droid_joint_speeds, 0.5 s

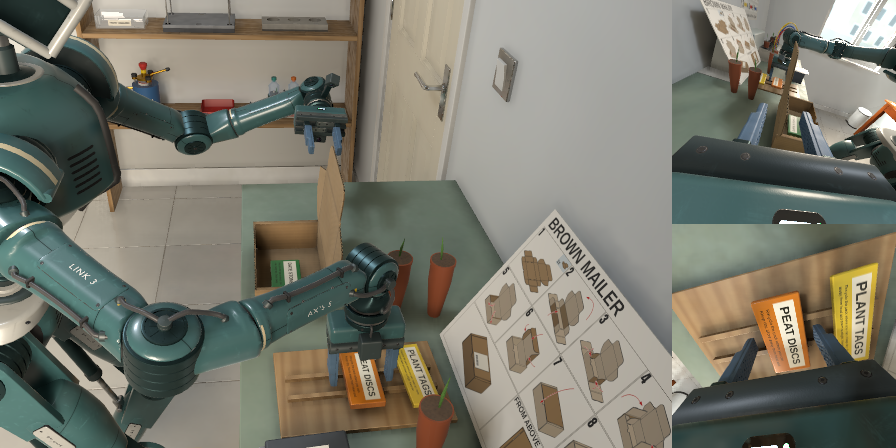R joints 72 43 -76 76 77 -88 -59, 546 -287 883, 1 0 -100, 100 2 1, 78. L joints 45 29 -12 69 112 -95 115, 540 185 1044, -1 -98 -18, -100 -1 8, 46. Torso joints 397. Base. Camera 381 -936 1609, 14 82 -55, 99 -14 5

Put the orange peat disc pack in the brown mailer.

[0.00, 0.00, 0.00, 0.00, 0.00, 0.00, 0.00, 0.69, 0.00, 0.00, 0.00, 0.00, 0.00, 0.00, 0.00, 0.58, 0.000, 0.000, 0.000, 0.000]
